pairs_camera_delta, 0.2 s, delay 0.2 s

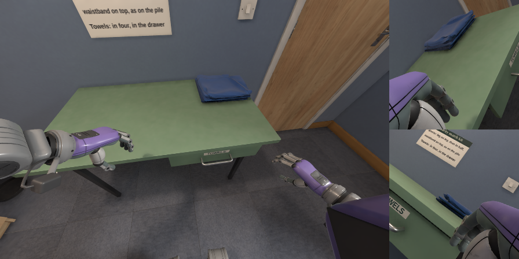R 329 155 504, -27 13 95, -36 -93 3, 50, tips 15 14 124, 21 79 126, 4 80 125, -12 80 122. L -220 81 384, 2 62 78, -44 71 -55, 51, tips 15 -14 124, 21 -80 125, 4 -79 125, -13 -80 122. Base. Head -9 49. Camera 1245, 0 -66 -75

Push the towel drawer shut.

R: position x=+23 y=-8 z=-28 rotation rx=-5.3 ry=+1.1 rz=-2.9 grip=-1 thumb thumb_x=+0 thumb_y=+0 thumb_z=+0 index index_x=+0 index_y=+0 index_z=+0 middle middle_x=+0 middle_y=+0 middle_z=+0 ring ring_x=+0 ring_y=+0 ring_z=+0 | L: position x=+0 y=+0 z=+0 grip=+1 thumb thumb_x=+0 thumb_y=+0 thumb_z=+0 index index_x=-1 index_y=+0 index_z=+0 middle middle_x=+0 middle_y=+0 middle_z=+0 | base forward=+0 left=+0 turn_left=+0.0
